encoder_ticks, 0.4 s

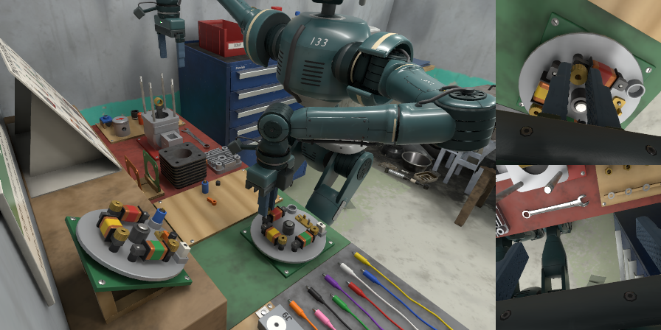R joints -14 121 29 117 -58 87 -143, 356 -322 259, 0 0 -100, 0 -100 0, 110. L joints 97 55 -105 112 -90 79 160, 422 236 70, 0 -1 -100, -97 -24 0, 17. Torso joints 348. Base. Camera 805 614 525, -54 -64 -54, -78 62 5
1887,3421,2377,3375,1386,3038,426,110,3146,2675,852,3323,1024,2951,3871,17,348,0,0,2048

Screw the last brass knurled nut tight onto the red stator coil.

1884,3417,2372,3382,1379,3030,428,110,3130,2672,843,3320,1007,2932,3873,0,354,0,0,2048
